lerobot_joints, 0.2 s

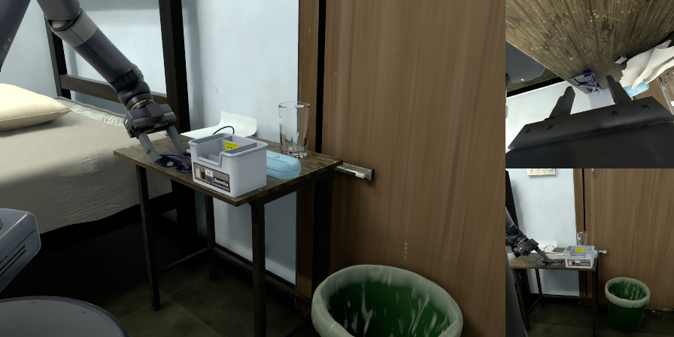R joints 21 52 79 -42 76 -45, 419 -292 544, -50 -51 -71, 71 -70 0, 63. Torso joints 141. Camera -577 -517 857, 94 3 -33, 2 -100 -2
{"j1.pos": 20.9, "j2.pos": 51.7, "j3.pos": 79.2, "j4.pos": -42.1, "j5.pos": 75.6, "j6.pos": -45.3, "grip.pos": 57, "t1.pos": 140.8}

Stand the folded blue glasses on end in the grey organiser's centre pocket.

{"j1.pos": 20.4, "j2.pos": 51.5, "j3.pos": 80.9, "j4.pos": -43.0, "j5.pos": 73.8, "j6.pos": -45.1, "grip.pos": 53, "t1.pos": 140.8}
